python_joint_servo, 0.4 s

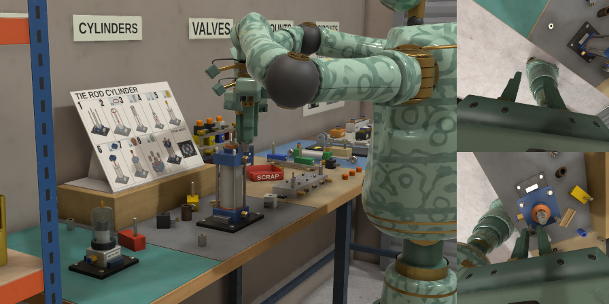R joints 108 8 -103 86 132 -95 37, 458 15 225, 1 0 -100, 92 -39 1, 17. L joints 94 62 -73 126 147 -130 119, 366 265 284, 0 -1 -100, 12 -99 1, 44. Torso joints 384. Base. Camera -17 1530 506, 32 -93 -20, -95 -33 0
right.servo_j([1.884, 0.136, -1.802, 1.503, 2.305, -1.659, 0.652])
right.gripper.move(0.017)
left.servo_j([1.644, 1.087, -1.268, 2.202, 2.558, -2.264, 2.069])
left.gripper.move(0.044)
torso.move(0.384)
base.move(0.000, 0.000, 0.000)

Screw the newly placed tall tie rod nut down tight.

right.servo_j([2.012, 0.104, -1.967, 1.514, 2.387, -1.490, 1.385])
right.gripper.move(0.007)
left.servo_j([1.646, 1.086, -1.269, 2.204, 2.559, -2.264, 2.074])
